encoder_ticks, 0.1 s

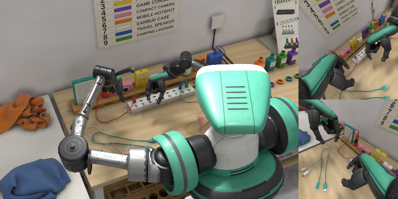R joints 72 22 -52 95 68 -78 41, 519 57 149, -34 35 -88, 87 47 -15, 21, tips 15 21 125, 15 71 126, 6 44 74, -10 40 66, -22 39 60. L joints 100 64 -76 106 92 -68 30, 536 190 200, -16 -22 -96, -95 31 9, 20, tips 15 -23 124, 15 -72 126, 6 -44 74, -10 -40 66, -22 -39 59. Torso joints 199. Base. Camera -653 608 1324, 67 -31 -67, -41 -91 1
2863,2301,1462,3129,2825,1155,2509,21,15,21,125,15,71,126,6,44,74,-10,40,66,-22,39,60,3184,2774,1179,3248,3092,1273,2385,20,15,-23,124,15,-72,126,6,-44,74,-10,-40,66,-22,-39,59,199,0,0,2048

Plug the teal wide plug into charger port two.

2885,2291,1397,3219,2677,1088,2727,15,15,24,124,15,64,125,6,44,73,-10,40,66,-21,39,59,3158,2769,1209,3194,3221,1269,2266,15,15,-26,123,15,-67,125,6,-44,73,-10,-41,66,-21,-39,59,199,0,0,2048
